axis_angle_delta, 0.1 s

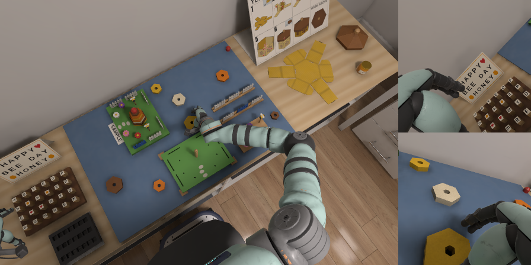R 522 -264 36, 21 29 -94, 82 -57 0, 70, tips 13 -1 105, 20 82 106, 5 82 105. L 418 353 320, 0 0 -100, -100 0 0, 81, tips 13 10 103, 18 -89 104, 3 -89 105. Base. Camera 161 -66 1098, 27 -17 -95, -53 -85 0

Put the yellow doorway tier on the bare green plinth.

right position: 0.0 0.1 -1.2; rotation: 0.46 -0.85 0.28 0.1; gripper: 5.9; thumb: 0.0 1.1 0.0; index: 0.0 -0.6 0.0; middle: 0.0 -0.6 0.0
base: 0.0 0.0 0.0
